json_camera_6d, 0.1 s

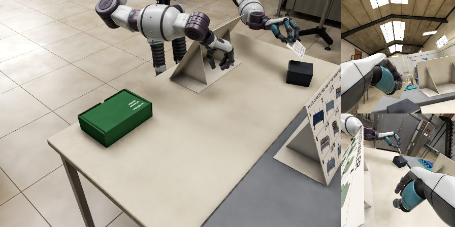R 213 -219 1301, 0 66 75, 99 -12 10, 18, tips 21 38 153, 30 77 155, 6 77 155. L 587 -362 1431, 31 90 -30, -53 43 73, 0, tips 21 -51 152, 30 -64 154, 6 -74 153. Base. Camera 1618, 0 -77 -63
{"right": {"position": [0.213, -0.219, 1.301], "rotation": [-0.159, -0.745, 0.648, 0.987, -0.123, 0.101], "gripper": 0.018, "thumb": [0.021, 0.038, 0.153], "index": [0.030, 0.077, 0.155], "middle": [0.006, 0.077, 0.155]}, "left": {"position": [0.587, -0.362, 1.431], "rotation": [-0.791, 0.066, -0.609, -0.529, 0.426, 0.734], "gripper": 0.000, "thumb": [0.021, -0.051, 0.152], "index": [0.030, -0.064, 0.154], "middle": [0.006, -0.074, 0.153]}, "base": [0.000, 0.000, 0.000]}

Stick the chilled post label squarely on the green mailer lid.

{"right": {"position": [0.213, -0.219, 1.301], "rotation": [-0.159, -0.745, 0.648, 0.987, -0.123, 0.101], "gripper": 0.019, "thumb": [0.021, 0.039, 0.153], "index": [0.030, 0.077, 0.155], "middle": [0.006, 0.078, 0.155]}, "left": {"position": [0.588, -0.362, 1.431], "rotation": [-0.791, 0.066, -0.609, -0.529, 0.426, 0.734], "gripper": 0.000, "thumb": [0.024, -0.061, 0.148], "index": [0.029, -0.055, 0.150], "middle": [0.006, -0.071, 0.152]}, "base": [0.000, 0.000, 0.000]}
